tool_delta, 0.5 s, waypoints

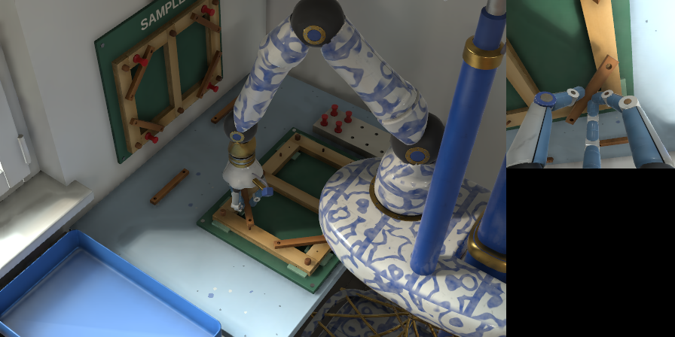R -23 1301 1125, 2 100 0, -99 2 -16, 9, tips 0 -18 146, 5 8 143, -5 8 142. Base. Camera 1352, 0 72 69, 100 0 0

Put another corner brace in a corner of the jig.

R502502513500500500503t500526485i479484482m519484483 B500500500
